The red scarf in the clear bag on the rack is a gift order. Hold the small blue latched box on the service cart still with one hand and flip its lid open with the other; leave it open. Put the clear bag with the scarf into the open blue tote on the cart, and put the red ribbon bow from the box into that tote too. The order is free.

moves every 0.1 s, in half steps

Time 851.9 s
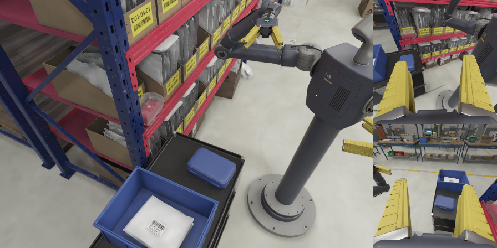C546 R577630482471525408406511533110e553682572 L647665393441523577576484563110e691737337

R500500500500500500460 L500500500500500500460
R494508494499500502460 L490506501499502502460
R485520486494500506460 L476514502494504506460
R473532479492500509500 L455526502489506510500
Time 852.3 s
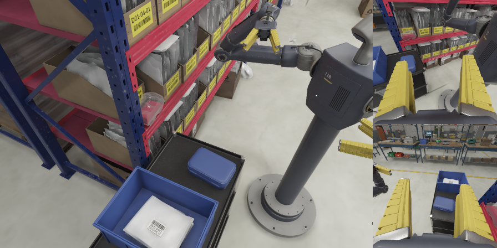C546 R574632480470522407406509533096e553685572 L643667394442524578578488562104e691738338

R468538475491502511460 L438536503485508514460
R468540472490502513460 L424544504481512517460
R465540473488500512500 L416550504480512518460e485514514
R462540473488500512500 L413552507479512520460e480512514
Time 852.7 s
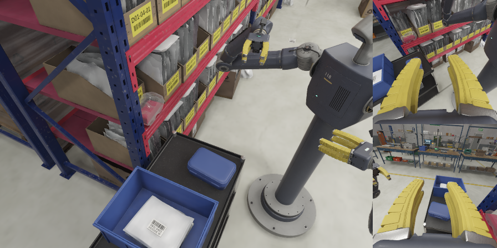C546 R567641474468512406406504533051e556702570 L626677395446527580583507555052e689741341

R465540473490500513500 L411552506479512520460e480506511
R468540472490502513500 L412552504477512519460e477502507
R469542473488502512500 L412552504477512519468
R469542473488502512500 L412552504476512521500
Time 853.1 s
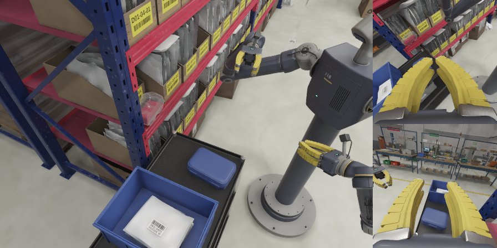C546 R559650467467502406406497533051e562720566 L607689396450533580586527543000e684742343

R467542474490502513500 L412554504478512522500
R467540474490500513500 L412556504479512520500e464498509
R467540474488500512500 L414556505479510520500e462496510
R465540473488502512500 L415556503477510519500e462492510
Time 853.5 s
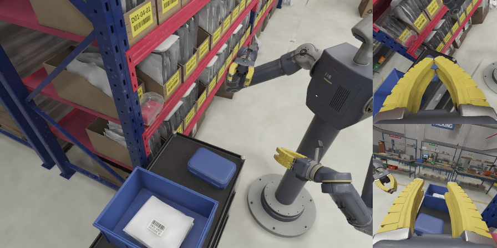C546 R552659461467491406406491534051e571737562 L588701397452538580584546529000e677741345

R465540473490502513500 L415556503477512519500
R465542473491502511500 L414556505479512520500
R468542472489502510500 L415558503479510520500
R468540472488500512500 L416560502480510518500
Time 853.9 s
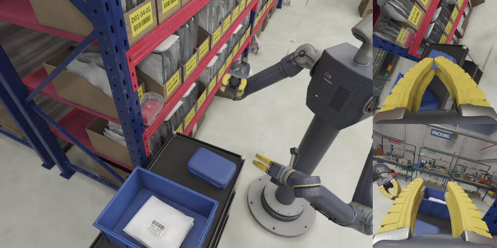C546 R545668455467481408408485536051e580749557 L569714398454543578578561512000e668739347

R467542474490500513500 L415560503480512518500e451490520
R466542475490502513500 L416560504477512519500e449492524
R467540474488502512500e529530482 L416560504477510519500
R468540472488500512500e521522487 L417562503480510518500
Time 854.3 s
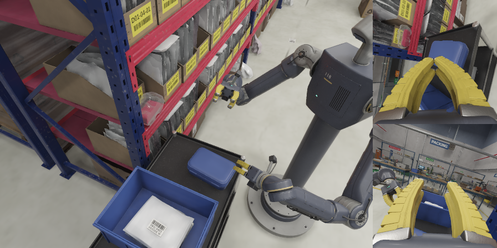C546 R537677449469470410410479538051e587756554 L551727400456548575569572495000e657736352

R468542472490500513500 L419564504480510518500
R467540474491500511500 L419562504480510518500
R467540474491500511500 L419564504480510518500
R467538476491502511500 L422562503480510518500
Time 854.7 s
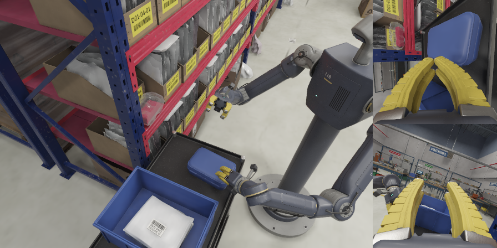C546 R530686443472461412412474540051e588757555 L534741401456553572558579478000e645733358

R473532479492502509500 L431556504482508515500
R483522485 L443544502486506513500
R493510496499500502500 L458532501489504510500
L476520502493502505500
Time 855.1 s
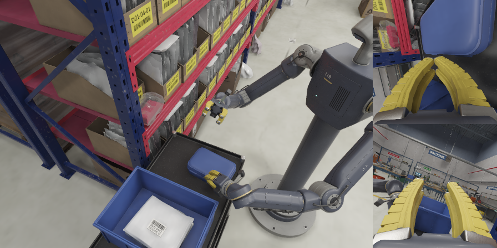C546 R527690441473458414413472541051e589758551 L523750401455555570550581468000e636729365

L488506500496500502500
L497500498
hold
hold
hold
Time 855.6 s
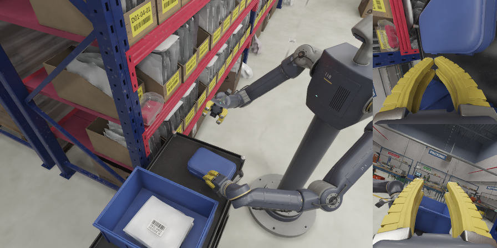C546 R527690441473458413413472541051e589758551 L522751401454556569549581467000e635728366

R501496498498500499500
R501492498496500500500e500500496
R504488498494500499500e497498498
R504484498492498498500e494496499
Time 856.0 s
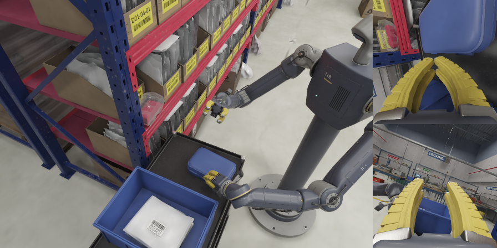C546 R527688441472455415413474542051e589758551 L522751401454556569549581467000e635728366

R504478498490498497500e492494498
R502474497489498496500e490492497
R504472498488498493500e488490497
R502470497486500492500e488490497
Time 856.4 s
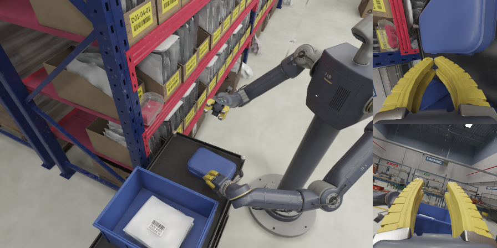C546 R528682440472449419411481542051e586756550 L522751401454556569549581467000e635728366

R502470497486500492500e486488496
R498470496485500489500e484488495
R496472495485500486500
R494476494486500485500
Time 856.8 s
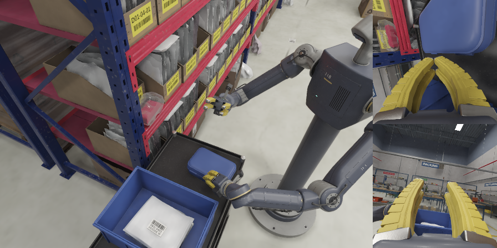C546 R527676439467443425410494544051e583754549 L522751401454556569549581467000e635728366

R491482492488500481500e479480500
R486486492492502479500e477478500
R485494489493502477500e478478499
R483502485495502474500e478478499
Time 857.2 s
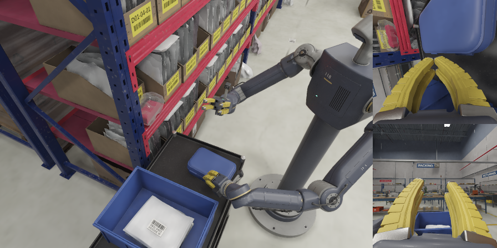C546 R524673437457444429411512545051e578749549 L522751401454556569549581467000e635728366

R482510483498504471500e478476499
R483520478504504470500e476474498
R484532477508504470500e477474500
R485542475513504470500e477472500
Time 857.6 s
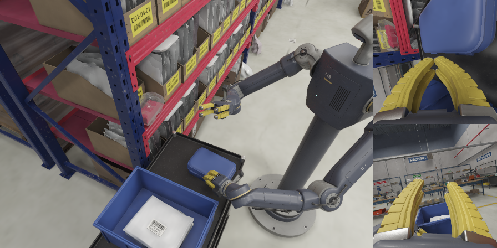C546 R520679432444458429417530548051e574745548 L522751401454556569549581467000e635728366

R488552472518504469500e477472500
R493560473522504466500
R501570475525504468500
R506578478530502469500
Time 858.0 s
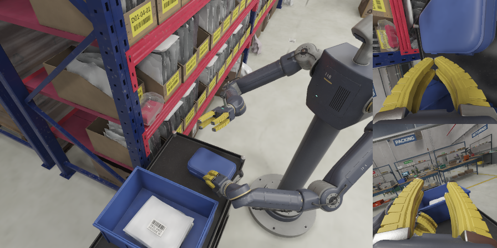C546 R520693426434484426427539556051e569739548 L522751401454556569549581467000e635728366

R511582481533502471500e478470501
R517586487538500474500e479472500
R525590494540498475500
R527590502542496476500
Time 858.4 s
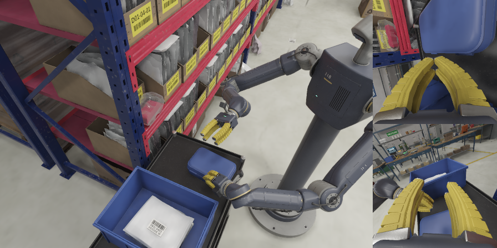C546 R524712424435518426434535567051e565733548 L522751401454556569549581467000e635728366

R532590509545496478500
R535584516544494480500
R539580520545492482500
R539576528544492484500e487476499
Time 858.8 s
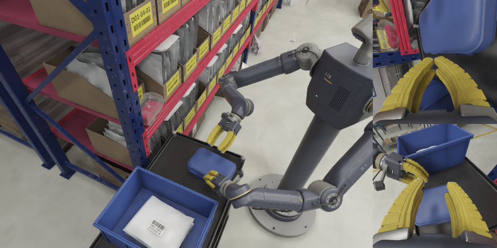C546 R532730428442549435435521573051e561727549 L522751401454556569549581467000e635728366

R539570532543492486500e488478497
R539562537543490486500e487476499
R535554539539488488500e488476500
R535548539537488489500e490478501
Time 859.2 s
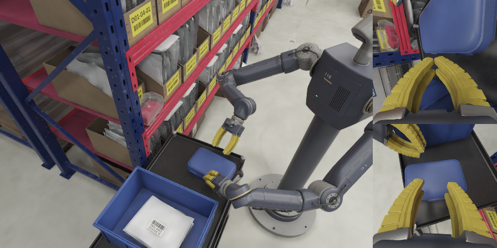C546 R540744436452572449430505572051e559722550 L522751401454556569549581467000e635728366

R531542539534488490500e489480498
R527536537532490493500
R524530535529490494500
R522524534525490494500
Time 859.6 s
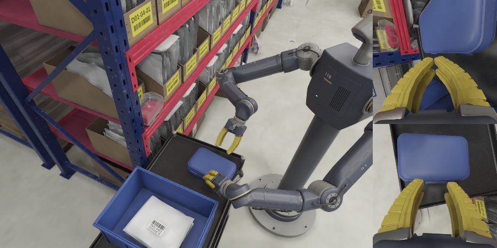C546 R546751444460584463425493565051e557718550 L522751401454556569549581467000e635728366

R517518531520492493500e495490501
R514514524516494496500
R512512516514494496500
R509508512511496497500
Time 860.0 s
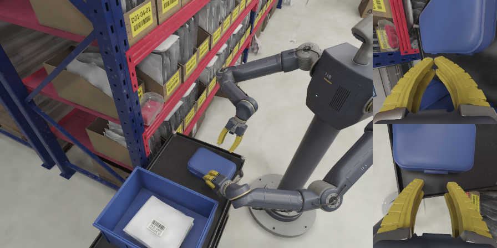C546 R549754449464589471421488560051e556716550 L522751401454556569549581467000e635728366

R506504510
R502502504503498499500
hold
R499500497500500500500
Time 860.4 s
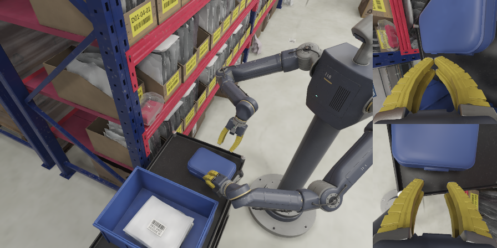C546 R550754450465590473420487559051e556716550 L522751401454556569549581467000e635728366

hold
R500500500
R498510496 L496510502
R495526493 L491524504
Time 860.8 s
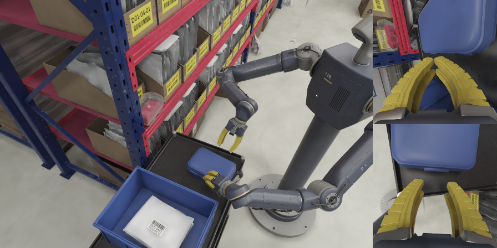C546 R549756449465590473421487559051e556716550 L522752402454556569549581467000e635729366

R492544486 L484538507
R488554484 L481546509500502500500e480506535
R487552483 L482544511e481506533
R488544484 L487536511
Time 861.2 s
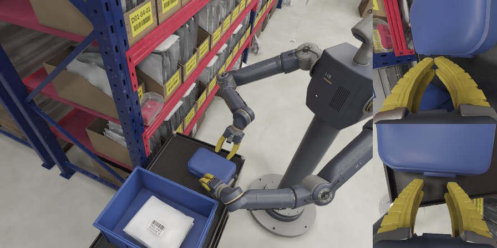C546 R547767446465590473421487559051e559723548 L518761404455556570549581467000e631729372

R493530484 L490528508
R492522486500502500500 L495522509
R489512487e505514487 L501516510
R487504486 L508510514
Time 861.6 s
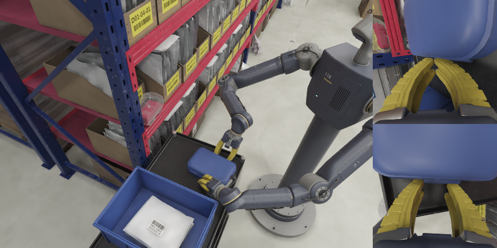C546 R545771443465590473421487560051e560726545 L517765405455556569549581467000e629730375

R483500485499500502500 L513510521
R478500482 L517514531
R476500481501502503500 L518518536
R477500480501504505500 L518520541
